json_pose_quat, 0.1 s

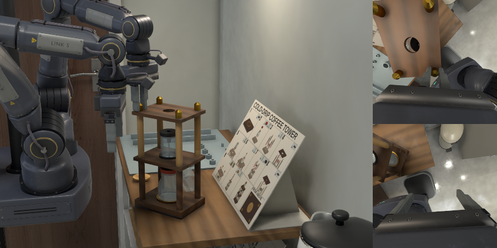R 241 -336 293, 0 0 -100, -20 -98 0, 110. L 328 -109 316, 0 0 -100, -81 -58 0, 18. Base. Camera 172 -1631 712, 18 94 -28, 98 -19 -1
{"right": {"position": [0.241, -0.336, 0.293], "rotation": [0.002, -0.995, 0.102, 0.000], "gripper": 0.110}, "left": {"position": [0.328, -0.109, 0.316], "rotation": [0.001, 0.889, -0.458, 0.000], "gripper": 0.018}, "base": [0.000, 0.000, 0.000]}

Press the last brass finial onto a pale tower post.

{"right": {"rotation": [0.001, -0.995, 0.102, 0.001]}, "left": {"position": [0.327, -0.109, 0.315], "gripper": 0.031}}
